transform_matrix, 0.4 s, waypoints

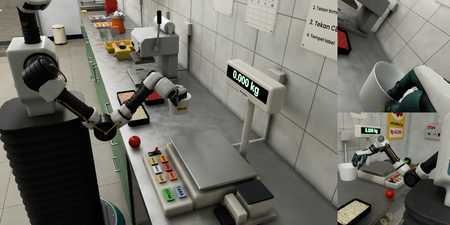R 586 -115 176, 23 26 -94, 62 71 35, 0, tips 15 37 125, 24 51 126, 7 54 126, -10 41 59, -22 41 53. Camera 154 -1272 819, 28 82 -49, 95 -32 0
matrix: -0.754 0.616 0.230 0.586 0.657 0.708 0.259 -0.115 -0.003 0.346 -0.938 0.176; gripper: 0.000; thumb: 0.015 0.037 0.125; index: 0.024 0.051 0.126; middle: 0.007 0.054 0.126; ring: -0.010 0.041 0.059; little: -0.022 0.041 0.053

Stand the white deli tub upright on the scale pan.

matrix: -0.571 0.771 0.281 0.577 0.821 0.534 0.203 -0.192 0.007 0.347 -0.938 0.204; thumb: 0.016 0.045 0.122; index: 0.023 0.047 0.125; middle: 0.006 0.050 0.124; little: -0.022 0.042 0.052
